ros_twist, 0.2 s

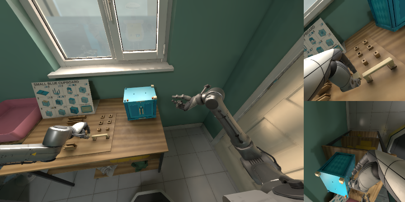R 613 -213 255, 56 83 -4, -2 -3 -100, 7, tips 16 33 134, 17 68 136, 7 47 80, -11 43 71. L 531 373 74, 3 0 -100, -100 -5 -3, 7, tips 16 -33 134, 18 -65 136, 7 -48 69, -11 -46 61. Base. Head -7 42. Camera 137 -9 695, 73 -9 -67, -12 -99 0

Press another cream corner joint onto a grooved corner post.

right_twist: {linear: {x: 0.000, y: 0.000, z: 0.000}, angular: {x: 0.00, y: 0.00, z: 0.00}}
right_gripper: {position: 0.008}
right_thumb: {thumb_x: 0.000, thumb_y: 0.000, thumb_z: 0.000}
right_index: {index_x: 0.000, index_y: 0.000, index_z: 0.000}
right_middle: {middle_x: 0.000, middle_y: 0.000, middle_z: 0.000}
right_ring: {ring_x: 0.000, ring_y: 0.000, ring_z: 0.000}
left_twist: {linear: {x: 0.142, y: -0.117, z: 0.129}, angular: {x: 0.00, y: 0.00, z: 0.00}}
left_gripper: {position: 0.000}
left_thumb: {thumb_x: 0.000, thumb_y: 0.000, thumb_z: 0.000}
left_index: {index_x: 0.000, index_y: 0.000, index_z: 0.000}
left_middle: {middle_x: 0.000, middle_y: 0.000, middle_z: 0.000}
left_ring: {ring_x: 0.000, ring_y: 0.000, ring_z: 0.000}
cmd_vel: {linear: {x: 0.000, y: 0.000}, angular: {z: 0.00}}
head: {pan: 0.00, tilt: 0.00}
